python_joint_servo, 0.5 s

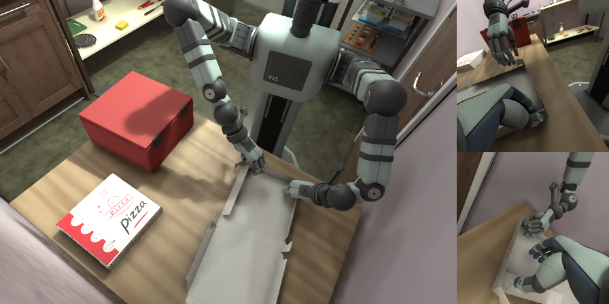R joints 133 21 35 117 0 -7 -63, 432 -3 68, -2 10 -99, 34 94 9, 48, tips 13 9 104, 18 69 106, 4 70 105, -11 71 102. L joints 120 7 -13 85 -61 -50 -42, 426 165 23, -51 5 -86, -11 99 12, 0, tips 13 -29 105, 15 -38 99, 4 -41 100, -8 -73 101. Torso joints 626. Base. Camera 939 41 800, -57 -14 -81, -35 93 8
right.servo_j([2.316, 0.363, 0.618, 2.050, 0.008, -0.121, -1.094])
right.gripper.move(0.048)
right.move_thumb(0.013, 0.009, 0.104)
right.move_index(0.018, 0.069, 0.106)
right.move_middle(0.004, 0.070, 0.105)
right.move_ring(-0.011, 0.071, 0.102)
left.servo_j([2.100, 0.120, -0.219, 1.483, -1.069, -0.875, -0.728])
left.gripper.move(0.000)
left.move_thumb(0.013, -0.029, 0.105)
left.move_index(0.015, -0.038, 0.099)
left.move_middle(0.004, -0.041, 0.100)
left.move_ring(-0.008, -0.073, 0.101)
torso.move(0.626)
base.move(0.000, 0.000, 0.000)

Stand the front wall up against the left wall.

right.servo_j([2.298, 0.328, 0.540, 1.953, -0.041, -0.363, -1.404])
right.gripper.move(0.050)
right.move_thumb(0.013, 0.008, 0.105)
right.move_index(0.018, 0.070, 0.106)
left.servo_j([2.099, 0.118, -0.219, 1.483, -1.065, -0.877, -0.724])
left.move_thumb(0.016, -0.046, 0.099)
left.move_index(0.017, -0.031, 0.095)
left.move_middle(0.005, -0.031, 0.093)
left.move_ring(-0.009, -0.078, 0.102)
